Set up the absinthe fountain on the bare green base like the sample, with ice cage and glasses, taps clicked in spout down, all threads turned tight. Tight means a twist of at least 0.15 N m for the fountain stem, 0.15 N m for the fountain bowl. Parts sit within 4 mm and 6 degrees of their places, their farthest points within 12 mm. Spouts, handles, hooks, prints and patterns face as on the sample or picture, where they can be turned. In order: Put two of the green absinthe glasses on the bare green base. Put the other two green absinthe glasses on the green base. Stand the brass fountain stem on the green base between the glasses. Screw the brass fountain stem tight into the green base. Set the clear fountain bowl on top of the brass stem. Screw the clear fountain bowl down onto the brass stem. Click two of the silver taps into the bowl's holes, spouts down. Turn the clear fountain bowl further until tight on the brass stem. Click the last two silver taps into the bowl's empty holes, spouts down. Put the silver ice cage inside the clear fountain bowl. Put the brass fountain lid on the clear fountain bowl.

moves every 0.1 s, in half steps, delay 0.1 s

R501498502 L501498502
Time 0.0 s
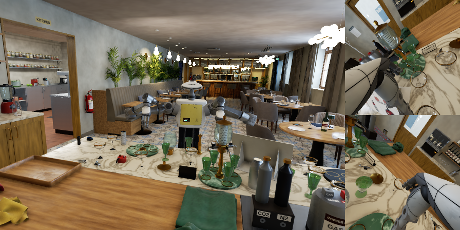C512 R454607652500600500496500400104t509490633i525612635m507613635r489613631e404603734 L598609643500600500503500600104t509510633i525388635m506387635r489387631e677597687

R501494502 L497494497e499492496
R501488502 L489488489500504500500e498472494
R496480501 L480478476500508500500e494448491
R494472500 L470466462498512501500e485446484
R491464499 L461456451498518501500e470462473
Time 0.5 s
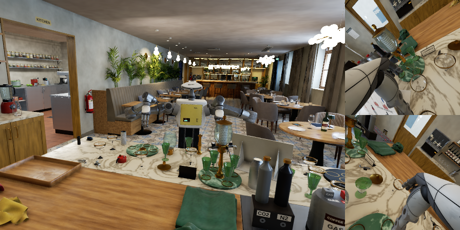C512 R454605652500600500496500400104t509490633i525612635m507613635r489613631e404601733 L595607640500600501506499600104t509510633i525388635m506387635r489387631e677591686

R489456500 L454452443498524501500e459476467
R490456497 L454454443498524501500
R493460498e499470496 L458456448499520503500
R494468500e495464509 L468462461499514503500
R497478503e495466510 L477474475498508501500
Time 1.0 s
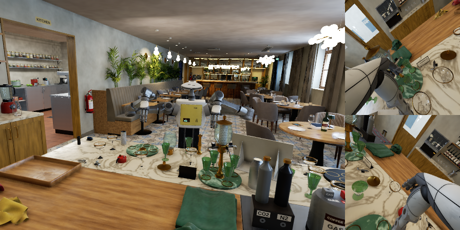C512 R451595650500600501496501400104t509490633i525612635m507613635r489613631e404594732 L583595625500600501525499597104t509510633i525388635m506387635r489387631e666583678

R500488504e498482505 L489486487498504501500
R501492502 L498492494498502501500
R503498501
hold
L501500504
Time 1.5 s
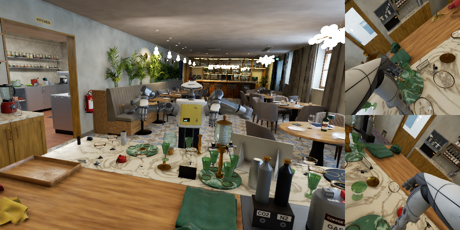C512 R450592650500600500496500400104t509490633i525612635m507613635r489613631e403589734 L579592621500600500529500596104t509510633i525388635m506387635r489387631e662581675

hold
hold
R504496505 L504498505
hold
L504498505
hold
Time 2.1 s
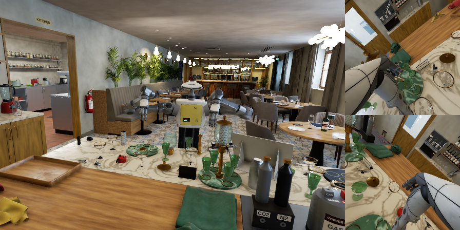C512 R451592651500600500496500400104t509490633i525612635m507613635r489613631e403589734 L580592621500600500529500596104t509510633i525388635m506387635r489387631e662581675

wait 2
Lr500503500
Lr499526500
Li501500500r499558481
Lr500563454
Lr501542447
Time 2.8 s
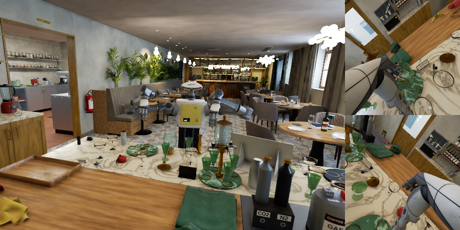C512 R451592651500600500496500400104t509490633i525612635m507613635r489613631e403589734 L580592621500600500529500596104t509510633i525388635m506387635r488415630e662581675

Lr502514462
hold
Lr501501493
Lr500500495
B501504500
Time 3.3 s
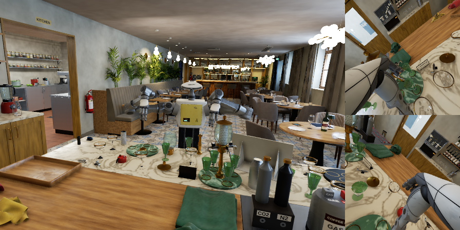C512 R451592651500600500496500400104t509490633i525612635m507613635r489613631e403589734 L580592621500600500529500596104t509510633i526388635m506387635r490457575e662581675

B502509500
B504516500
B506522500
B507528500
B508533500
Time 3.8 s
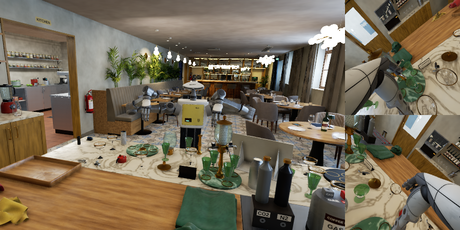C512 R455592649501600500496500400104t509490633i525612635m507613635r489613631e410589732 L584592620500600500529500596104t509510633i526388635m506387635r489457571e669581674

B510538500
B511544500
B512549501
B513553501
B514557500
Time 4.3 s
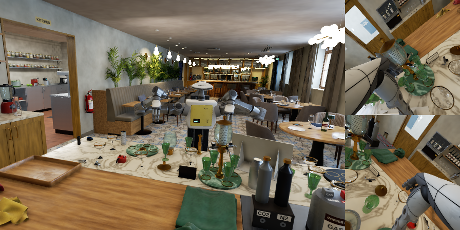C512 R476592643501600500496500400104t509490633i525612635m507613635r489613631e432589725 L605592614500600500529500596104t509510633i526388635m506387635r489457571e691581668

B515560500
B516563500
B516566500
B517568500
B517569501
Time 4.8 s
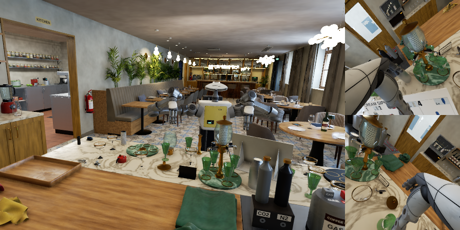C512 R512592633500600500496500400104t509490633i525612635m507613635r489613631e465589716 L641592604500600500529500596104t509510633i526388635m506387635r489457571e724581658

B518570501
B518570500
B517570500
B517569501
B517568501
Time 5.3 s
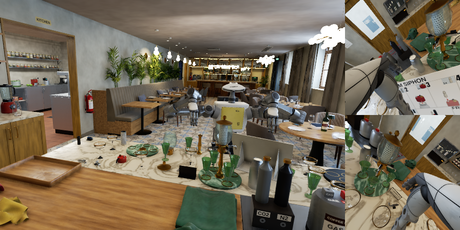C512 R550592622500600500497500400104t509490633i525612635m507613635r489613631e503589705 L680592593500600500529500596104t509510633i526388635m506387635r489457571e762581647

B517566500
B516564500
B515561500
B514557500
B513553500
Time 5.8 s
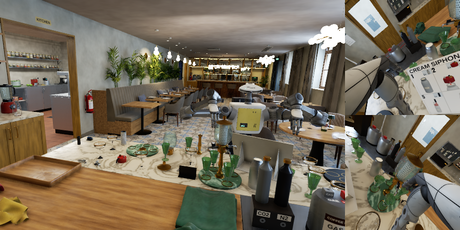C512 R586592612500600500497500400104t509490633i525612635m507613635r489613631e539589695 L716592583500600500529500596104t509510633i526388635m506387635r489457571e798581638

B512549501
B511544501
B510539500
B509533500
B507528500
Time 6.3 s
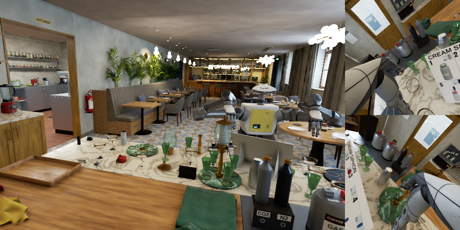C512 R613592605500600500497500400104t509490633i525612635m507613635r489613631e564589688 L742592576500600500529500596104t509510633i526388635m506387635r489457571e824581631

B505522500
B504516500
B503510500
hold
hold
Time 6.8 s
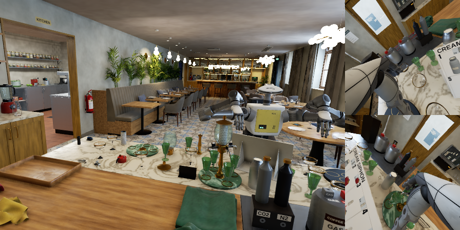C512 R624592602500600500497500400104t509490633i525612635m507613635r489613631e575589684 L753592573500600500529500596104t509510633i526388635m506387635r489457571e835581627

hold
hold
hold
hold
L493508488t501495501i500504501m500504500
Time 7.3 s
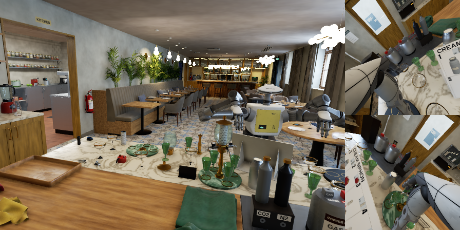C512 R623592602500600500497500400104t509490633i525612635m507613635r489613631e575589684 L752592573500600500529500596104t509510633i526388635m506387635r489457571e835581627

L478518472500502500500t501493501i500508501m500507500
L464530452i500510500m500510500
L453540435498504501500t501496500i500503500m500505500
L447546426498506501500t501497500i500502500m500505500
L444548423498506501500t501497500i500502500
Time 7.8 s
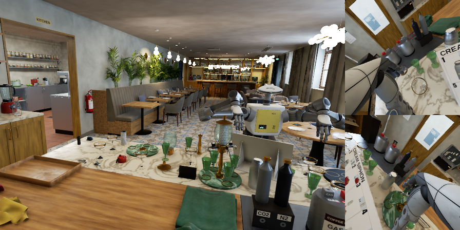C512 R623592602500600500497500400104t509490633i525612635m507613635r489613631e575589684 L746597565500600501530499595091t510503634i526397636m506396635r489457571e826584623

L443548421498506501500t500497500i500501500
L443548421498506501500t500482501i499508501m500509500r500499498
L443548421496506501500t500499500i500501500m500501500r500499500
L443548421496506501500t500492500i500504500m500505500r500500499
L444548423496506501500t499508499i500497499m500496500r500500501
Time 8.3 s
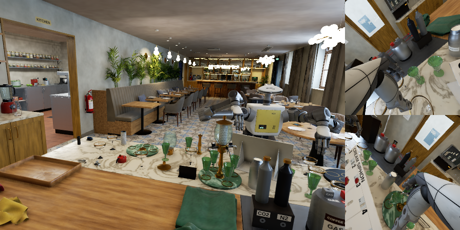C512 R623592602500600500497500400104t509490633i525612635m507613635r489613631e575589684 L729612540500600501536499593072t512491635i525402636m506404635r489456570e805589615

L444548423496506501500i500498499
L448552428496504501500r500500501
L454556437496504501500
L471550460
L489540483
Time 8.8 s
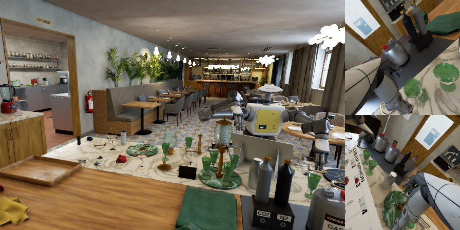C512 R623592601500600500497500400104t509490633i525612635m507613635r489613631e575589684 L714627520500600502541498591082t511498634i525400635m506400635r489456571e776591613

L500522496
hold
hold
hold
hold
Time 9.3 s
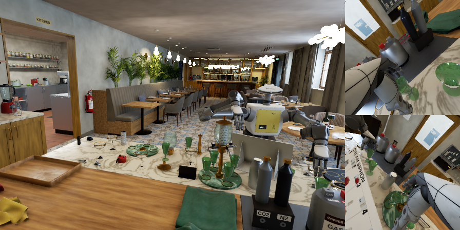C512 R623592602500600500497500400104t509490633i525612635m507613635r489613631e575589684 L712632517500600500541500591083t511499634i525400635m506400635r489456571e771593614

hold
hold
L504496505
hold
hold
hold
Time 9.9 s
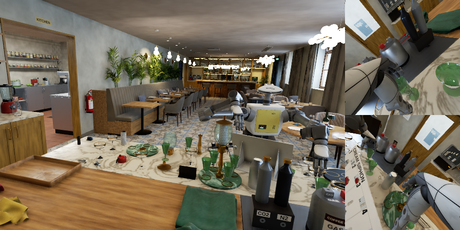C512 R623592602500600500497500400104t509490633i525612635m507613635r489613631e575589684 L712632517500600500541500591083t511499634i525400635m506400635r489456571e771593614

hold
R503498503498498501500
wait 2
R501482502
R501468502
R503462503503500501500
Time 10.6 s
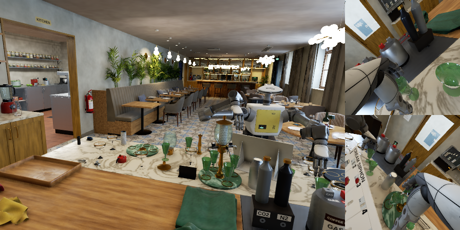C512 R623591601500600500498500400104t509490633i525612635m507613635r489613631e576589684 L712632517500600500541500591083t511499634i525400635m506400635r489456571e771593614

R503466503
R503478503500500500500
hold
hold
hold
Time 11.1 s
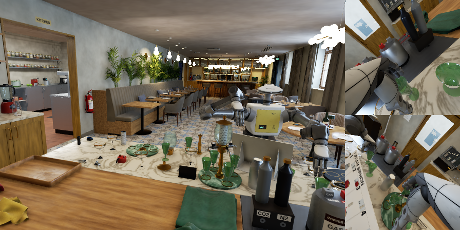C512 R623584602500600501498501400104t509490633i525612635m507613635r489613631e576585682 L712632517500600500541500591083t511499634i525400635m506400635r489456571e771593614

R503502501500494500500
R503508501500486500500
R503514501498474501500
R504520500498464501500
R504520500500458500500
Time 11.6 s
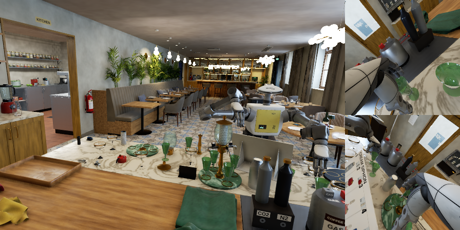C512 R623586601500600500509500400104t509490633i525612635m507613635r489613631e576587683 L712632517500600500541500591083t511499634i525400635m506400635r489456571e771593614

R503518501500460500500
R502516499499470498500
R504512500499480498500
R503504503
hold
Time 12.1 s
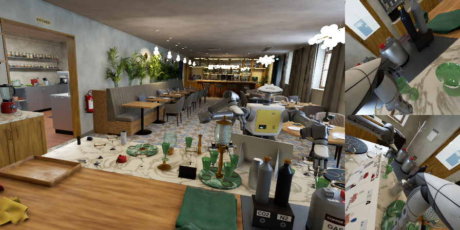C512 R624592601500600500539499408104t509490633i525612635m507613635r489613631e576593683 L712632517500600500541500591083t511499634i525400635m506400635r489456571e772593614

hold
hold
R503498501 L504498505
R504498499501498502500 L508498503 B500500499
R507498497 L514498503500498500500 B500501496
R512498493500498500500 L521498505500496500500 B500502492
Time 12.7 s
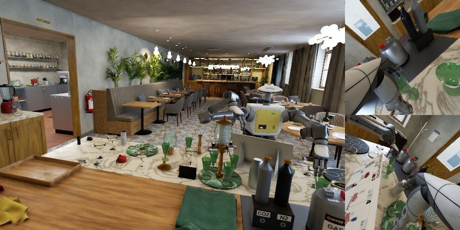C512 R624592601500600500540500408104t509490633i525612635m507613635r489613631e576594683 L712632517500600500541500591083t511499634i525400635m506400635r489456571e772593614

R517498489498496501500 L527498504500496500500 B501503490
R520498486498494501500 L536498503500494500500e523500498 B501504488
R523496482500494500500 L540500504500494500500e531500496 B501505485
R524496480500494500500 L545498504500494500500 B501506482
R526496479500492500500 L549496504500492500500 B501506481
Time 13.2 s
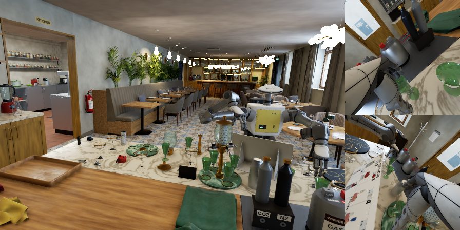C512 R624592600500600500540500408104t509490633i525612635m507613635r489613631e578594683 L713632517500600500541500591083t511499634i525400635m506400635r489456571e777594611

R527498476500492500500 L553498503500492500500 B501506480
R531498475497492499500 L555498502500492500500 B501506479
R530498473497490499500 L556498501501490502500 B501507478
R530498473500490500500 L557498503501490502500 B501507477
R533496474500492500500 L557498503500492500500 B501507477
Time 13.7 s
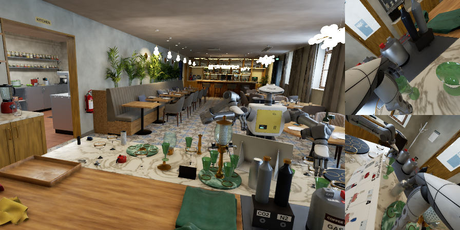C512 R624592600500600500540500409104t509490633i525612635m507613635r489613631e581595685 L713632517500600500541500591083t511499634i525400635m506400635r489456571e784596605

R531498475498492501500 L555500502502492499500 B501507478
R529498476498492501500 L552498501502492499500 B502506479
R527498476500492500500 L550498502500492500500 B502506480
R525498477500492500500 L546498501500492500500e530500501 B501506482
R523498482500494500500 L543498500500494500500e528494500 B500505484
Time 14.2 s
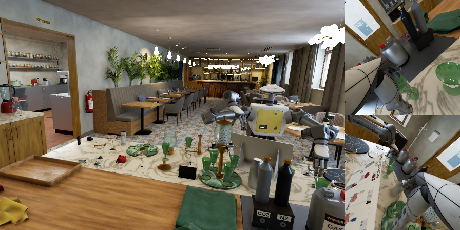C512 R624592600500600500540500408104t509490633i525612635m507613635r489613631e585595686 L712632517500600500541500591083t511499634i525400635m506400635r489456571e788599600

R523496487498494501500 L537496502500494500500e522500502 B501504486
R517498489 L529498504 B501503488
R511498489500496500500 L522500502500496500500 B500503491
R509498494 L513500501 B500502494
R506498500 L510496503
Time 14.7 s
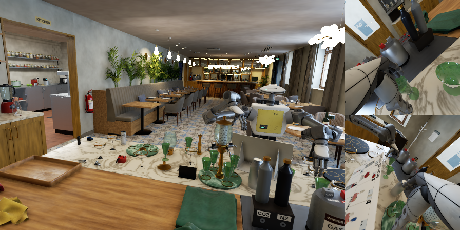C512 R624592600500600500540500408104t509490633i525612635m507613635r489613631e587595687 L712633517500600500541500591083t511499634i525400635m506400635r489456571e792599597

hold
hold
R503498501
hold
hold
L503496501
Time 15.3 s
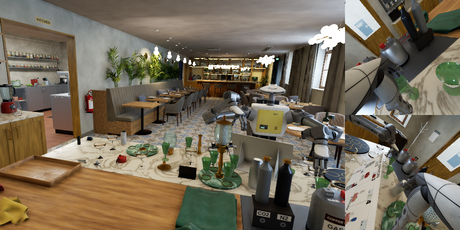C512 R624592600500600500540500408104t509490633i525612635m507613635r489613631e587595687 L713632517500600500541500591083t511499634i525400635m506400635r489456571e792599596

L505492490
L508486476
L513484456
L515486445500500500500
L512502459
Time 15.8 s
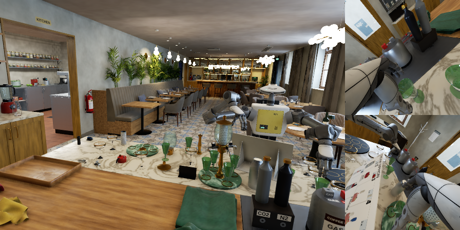C512 R624592600500600500540500408104t509490633i525612635m507613635r489613631e587595687 L714630510500600500541500591083t511499634i525400635m506400635r489456571e788596596

L506518483
L505516496
hold
hold
hold
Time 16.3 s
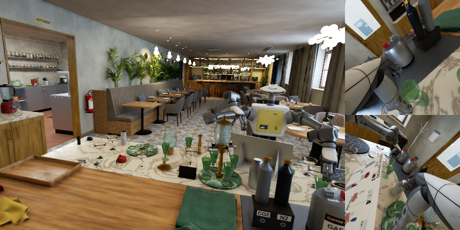C512 R624592600500600500540500408104t509490633i525612635m507613635r489613631e587595687 L715632505500600500541500591083t511499634i525400635m506400635r489456571e783596596

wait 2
L501504504
L502512506
L502524506
L501530504
L501528504
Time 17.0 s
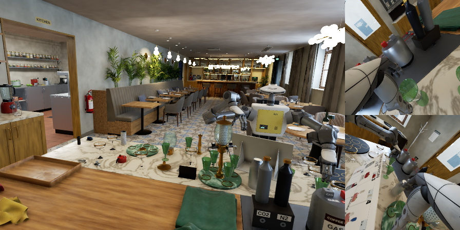C512 R624592600500600500540500408104t509490633i525612635m507613635r489613631e587595687 L715636506500600500541500591083t511499634i525400635m506400635r489456571e784598596

L501520504
L501516504
L503514503
hold
hold
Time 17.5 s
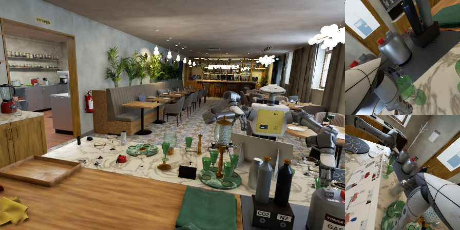C512 R624592600500600500540500408104t509490633i525612635m507613635r489613631e587595687 L715642506500600500541500591083t511499634i525400635m506400635r489456571e783601597

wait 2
Lt500499500i500503500m500502500
Lt501496500i500506500m500505500
Li500506500
Lt501496500i500506500m500505500
Lt501496500i500506500m500505500
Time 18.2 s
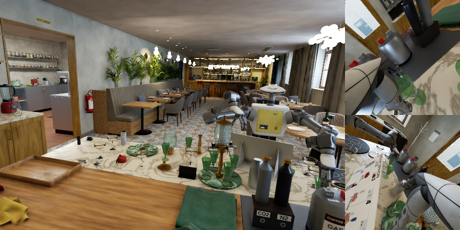C512 R624592600500600500540500408104t509490633i525612635m507613635r489613631e587595687 L715642506500600500541500591075t511496634i525405635m506404635r489456571e784601597

Lt501496500i500506500m500505500
Lt501496500i500506500m500505500
Lt501496500i500505500m500505500
Lt501496500i500505500m500505500
Lt500501500i500500501m501505500
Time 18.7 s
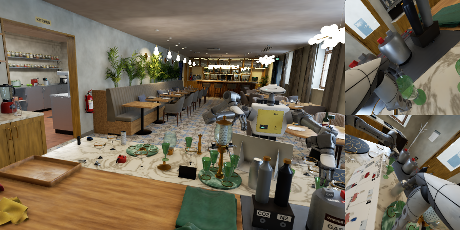C512 R624592600500600500540500408104t509490633i525612635m507613635r489613631e587595687 L715642506500600500541500591063t512491634i525412635m506411635r489456571e784601597

Lt500497500i500501500m500501500
Lt500490500i500504500m500503499r500500498
Lt501483499i500507499m500505499r500500497
Lt501484499m500506498r500500497
Lt501485498i499509499m500508498r500500497
